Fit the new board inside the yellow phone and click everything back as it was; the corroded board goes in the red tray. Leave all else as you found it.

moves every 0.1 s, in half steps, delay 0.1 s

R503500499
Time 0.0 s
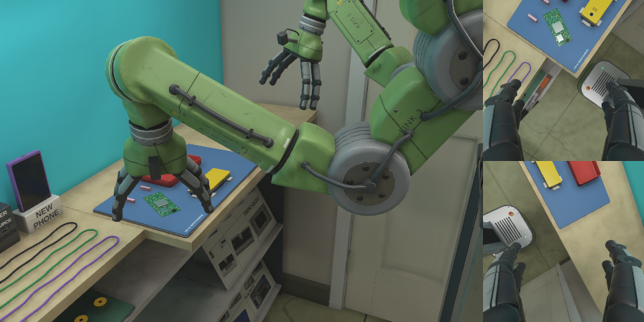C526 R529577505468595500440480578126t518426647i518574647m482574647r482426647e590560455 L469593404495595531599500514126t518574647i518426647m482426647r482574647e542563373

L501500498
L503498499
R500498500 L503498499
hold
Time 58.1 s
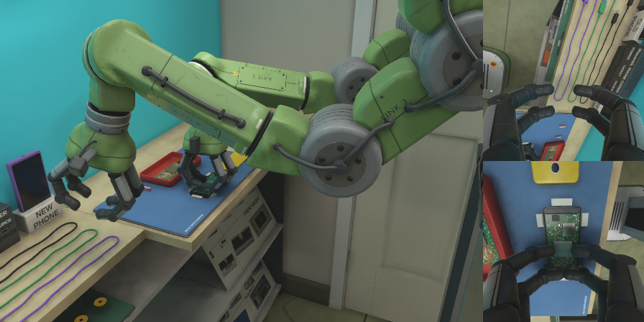C526 R481618460497600496591501458020t519482631i518518631m482507627r482492627e560561462 L443589393468595507406468513025t518521631i518479631m482480631r482521631e534557374

R502496501t500505498i500491496m500502500r500498500
Ri500492497m500503501r500498501
R503496499t500504498r500498501
Ri500493497m500502501r500498501
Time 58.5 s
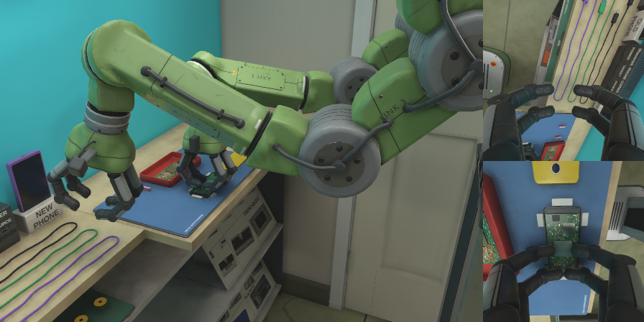C526 R481618460498600495591500458020t519482631i518518631m482509628r482490628e560561462 L443589393468595507406468513025t518521631i518479631m482480631r482521631e534557374

R502500501t500503499i500495498
Rt500501499i500498499m500499500r500501500
Rt500499500i500501500m500500499r500501500
Ri500502500r500499500
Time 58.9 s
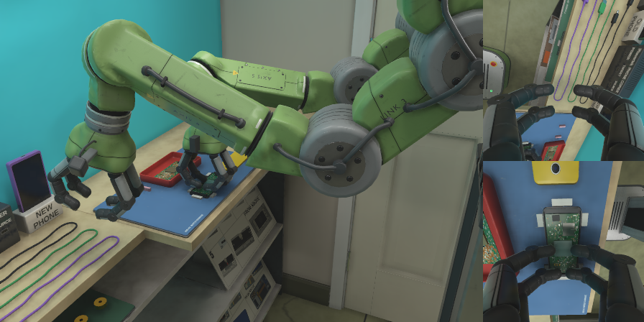C526 R481618460497600495591500458020t519482631i518518631m482510628r482490628e560561462 L443589393468595507406468513025t518521631i518479631m482480631r482521631e534557374

Rt500498500i500503500m500502500r500498500
Rt500496500i500504500m500508502r500493501
Rt500498499i500502499m500508502r500492501
Ri500500499m500507502r500493502
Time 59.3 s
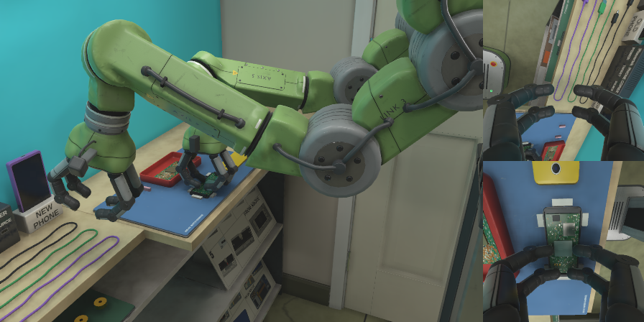C526 R481618460498600495591500458027t519478631i518521631m482515629r482484629e560561462 L443589393468595507406468513025t518521631i518479631m482480631r482521631e534557374

Rt500501499
Rt500501500i500499500
hold
Rm500501500
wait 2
R504482500499500504500
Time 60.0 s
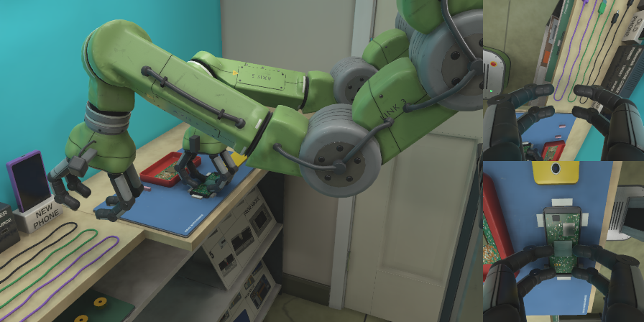C526 R481618460498600495591500458025t519479630i518520630m482519630r482481630e560561462 L443589393468595507406468513025t518521631i518479631m482480631r482521631e534557374

R504464501500500506500
R507444509501500509500
R514434523503500514500t500498500i500503500m500503500r500496500
R527450552504500521500t500492500i500508500m500509500r500491500e558498506
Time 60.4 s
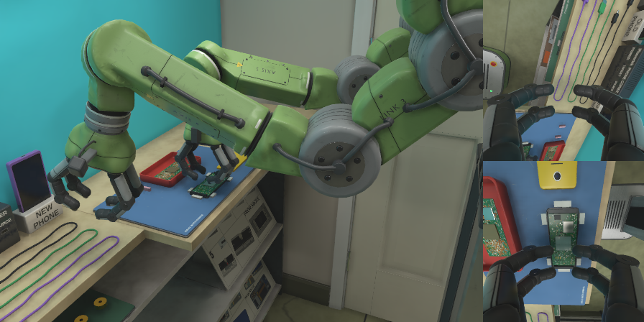C526 R482609461492600495591505458025t519479630i518520630m482520630r482480630e564560462 L443589393468595507406468513025t518521631i518479631m482480631r482521631e534557374

R538474578507500526500t500489501i500511500m500511501r500489500e579508506
R545490591509502525500t500492500e579512502
R546496594512502520500
R544498595513502512500m500502500
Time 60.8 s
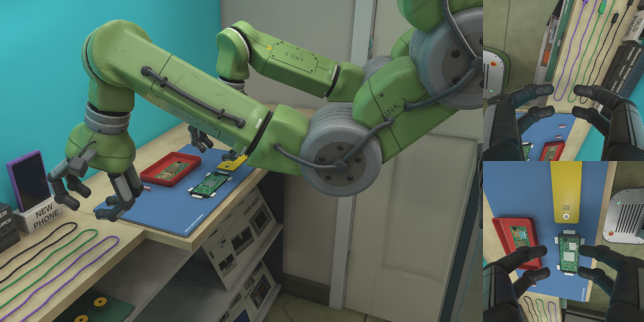C526 R489603478474597500588524458045t519469631i518530631m482530631r482470631e580562463 L443589393468595507406468513025t518521631i518479631m482480631r482521631e534557374

R544500595513502505500
R542502594512502498500
R542502594510502491500
R541502596507502488500
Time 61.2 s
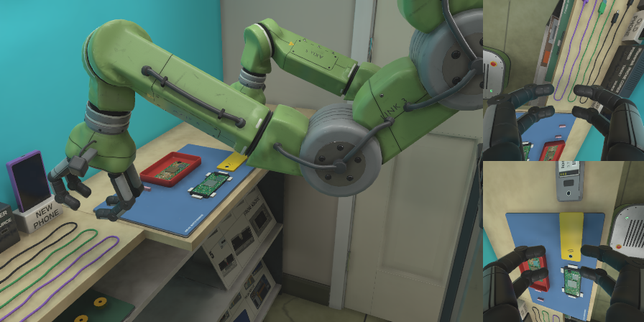C526 R498603498471596508587529459047t519468630i518531631m482531631r482469631e583561463 L443589393468595507406468513025t518521631i518479631m482480631r482521631e534557374

R541502596506502485500
R541502596500502478500
R540506594491502473500
R533520580487502473500
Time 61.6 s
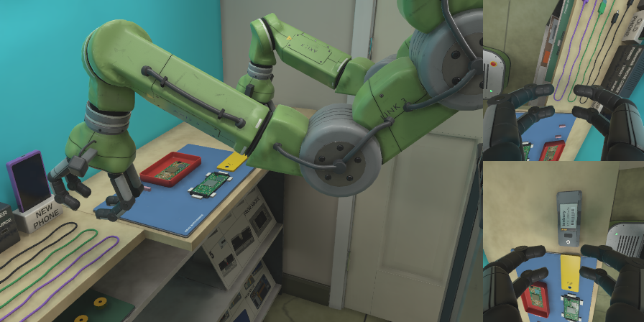C526 R506604519484598509589518459047t519468630i518531631m482531631r482469631e575558470 L443589393468595507406468513025t518521631i518479631m482480631r482521631e534557374

R524536559488502476500
R513540531492500482500
R505534509496500490500
R503518499
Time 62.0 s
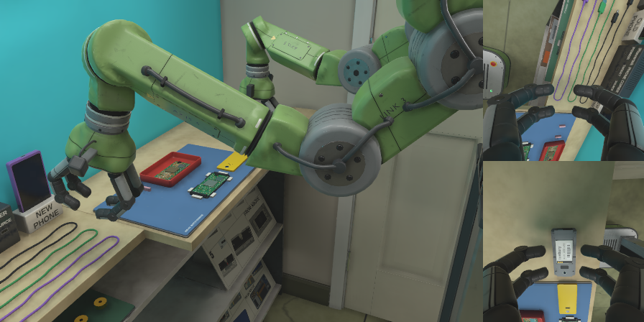C526 R511611530499600500590501457047t519468630i518531631m482531631r482469631e568557478 L443589394468595507406468513025t518521631i518479631m482480631r482521631e534557374

hold
hold
hold
hold
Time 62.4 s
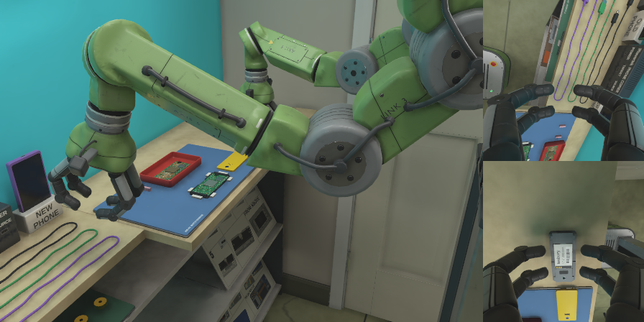C526 R511613529500600500590500457047t519468630i518531631m482531631r482469631e568557478 L443589393468595507406467513025t518521631i518479631m482480631r482521631e534557374

R498510495
R497522490
R496526488
R497524490
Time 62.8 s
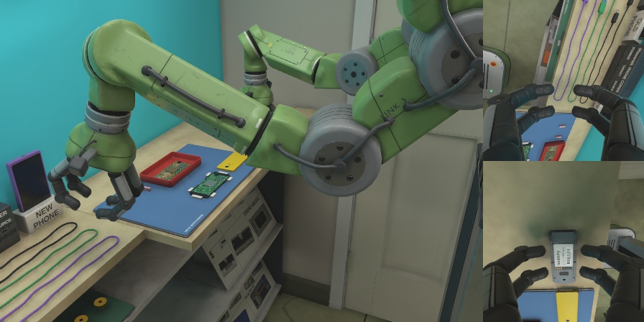C526 R510617528500600500590500457047t519468630i518531631m482531631r482469631e568558477 L443589393468595507406468513025t518521631i518479631m482480631r482521631e534557374

R499520493
R501514498
R502508501
hold
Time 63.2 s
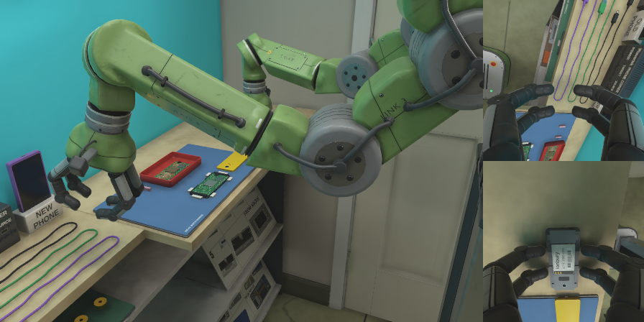C526 R510620527500600500590500457047t519468630i518531631m482531631r482469631e568559477 L443589393468595507406468513025t518521631i518479631m482480631r482521631e534557374

hold
Rt500502500i500497500m500497500r500503500
Rt500504500i500495500m500495500r500505500
Rt500504500i500495500m500495500r500505500
Rt500505500i500499500m500500499r500500499
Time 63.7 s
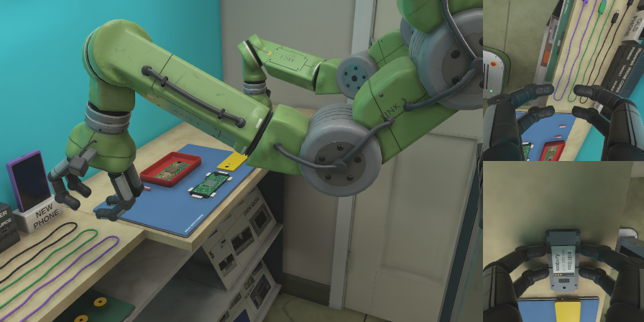C526 R510620527500600500590500457042t519471631i518529631m482529631r482471631e568559477 L443589393468595507406468513025t518521631i518479631m482480631r482521631e534557374

Rt500504499i500494498m500494498r500505498
Rm500494498r500505498
Ri500493498r500505499
Rt500504498i500492497m500493498r500506498
Rt500505498m500492497r500507498
Ri500491497m500491497r500508498
Rt500506497i500490496m500490496r500509497
R501498498
R501490498t499507497i500488496m500488496r500511497
R503476499t499508497i500487495r500512496
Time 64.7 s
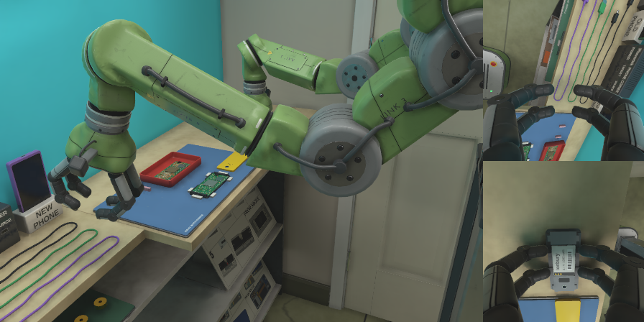C526 R510620527500600500590500457041t519471631i518529630m482528631r482472630e568559477 L443589393468595507406468513025t518521631i518479631m482480631r482521631e534557374

R503454499503502503500t500509496m500487495r500513495
R500436494506502507500i500486495m500486495r500514495
R493434474509500514500t500510496i500485494m500485494r500514494
R483446450513500520500t500510495i500484493m500484493r500515493
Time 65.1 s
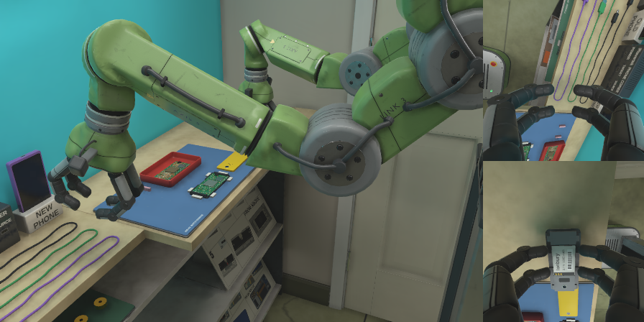C526 R508607524492600506590510457041t518472631i518529631m482529631r482472630e571558473 L443589393468595507406468513025t518521631i518479631m482480631r482521631e534557374

R474468425514500525500
R465486409513498527500
R462496401506498522500
R460498400498498516500
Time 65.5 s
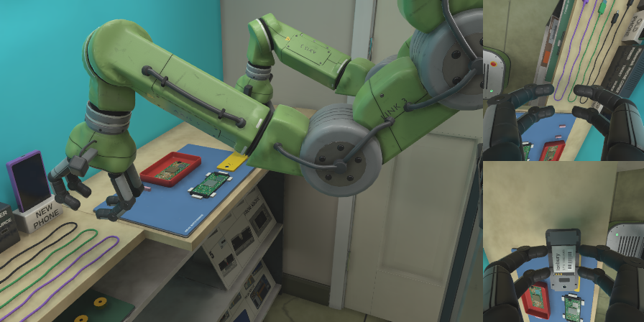C526 R501603507477596513587527459041t519472631i518529631m482529631r482472630e582561464 L443589393468595507406468513025t518521631i518479631m482480631r482521631e534557374

R458500399492498510500
R458500399490498503500
R456502400488498493500
R456502400488498487500
